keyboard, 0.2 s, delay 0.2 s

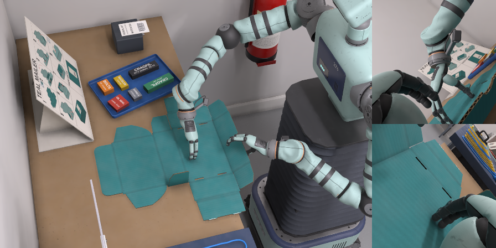R 47 1492 1145, -5 100 -2, 19 -1 -98, 72, tips 12 -3 105, 17 82 105, 3 82 106. L 201 1450 1113, -67 72 18, 70 69 -18, 61, tips 14 0 104, 18 -74 105, 3 -74 105. Base. Camera 2307, 2 77 64, 100 -2 0

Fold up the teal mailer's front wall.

R> thumb 2 0 -1 middle 1 -1 -1 L> a27 f1 s7 k1 q4 l7 x16 thumb -1 -2 0
